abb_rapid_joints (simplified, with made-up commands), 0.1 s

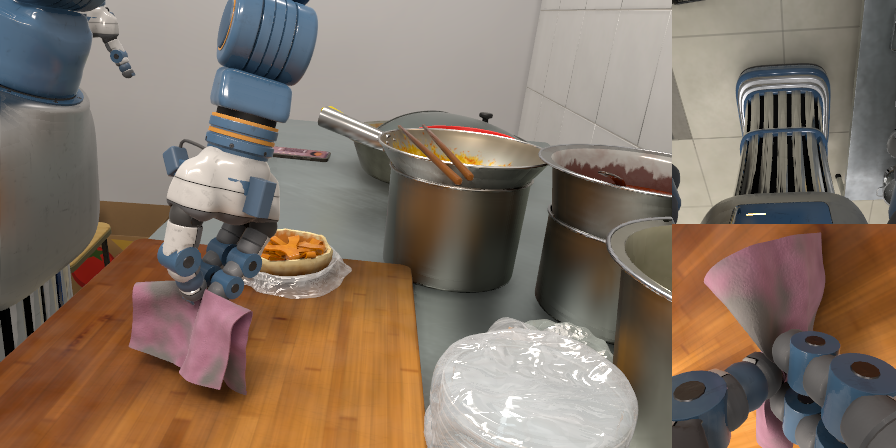R joints 104 36 -35 107 34 31 -118, -302 -471 124, -22 17 -96, 76 -59 -28, 0, tips 0 -13 116, 16 4 117, -16 3 117. L joints -39 47 -18 101 -8 42 121, 447 -22 211, 0 0 -100, 0 -100 0, 115, tips 0 72 116, 15 -71 117, -15 -71 117. Torso joints 254. Camera -788 -607 360, 94 5 -34, 8 -99 8
T_ROB_R: MoveAbsJ [104.2,35.8,-34.8,106.6,33.7,30.5,-118.2], v10, fine, tool0;
T_ROB_R: g_MoveTo 0.0;
T_ROB_R: Set_thumb [0.0,-12.7,116.2];
T_ROB_R: Set_index [15.7,3.8,116.5];
T_ROB_R: Set_middle [-15.8,3.5,116.6];
T_ROB_L: MoveAbsJ [-38.7,46.9,-17.8,101.2,-7.7,42.4,121.3], v10, fine, tool0;
T_ROB_L: g_MoveTo 114.6;
T_ROB_L: Set_thumb [0.0,72.0,115.6];
T_ROB_L: Set_index [15.2,-70.7,117.3];
T_ROB_L: Set_middle [-15.2,-70.6,117.3];
Set_torso [253.7];

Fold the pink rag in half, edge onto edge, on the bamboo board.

T_ROB_R: MoveAbsJ [94.8,41.7,-44.2,105.8,30.5,29.0,-110.9], v400, fine, tool0;
T_ROB_R: Set_thumb [0.0,-10.0,114.7];
T_ROB_R: Set_index [14.7,1.1,115.4];
T_ROB_R: Set_middle [-14.8,0.5,115.6];
T_ROB_L: MoveAbsJ [-38.6,47.0,-17.8,101.0,-7.7,42.5,121.3], v10, fine, tool0;
